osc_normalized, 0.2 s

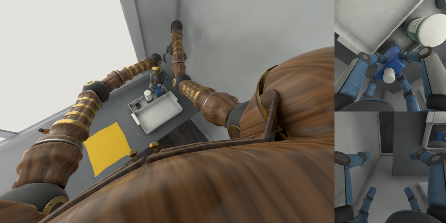R 836 -373 206, 0 0 -100, 50 86 0, 134, tips 0 -77 179, 77 0 179, 0 77 179, -77 0 179. L 685 -171 126, -3 0 -100, -24 97 0, 67, tips 0 41 178, 24 -1 177, 0 -46 178, -24 -1 177. Base. Camera 96 -24 941, 38 -15 -91, -36 -93 0

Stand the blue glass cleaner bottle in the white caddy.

[0.000, 0.000, 0.000, 0.000, 0.000, 0.000, -0.38, 0.000, 0.000, 0.000, 0.000, 0.000, 0.000, 0.000, 0.000, 0.000, 0.000, 0.000, 0.000, -0.004, -0.003, -0.029, 0.000, 0.000, 0.000, 0.47, 0.000, 0.000, 0.000, 0.000, 0.000, 0.000, 0.000, 0.000, 0.000, 0.000, 0.000, 0.000, 0.000, 0.000, 0.000]
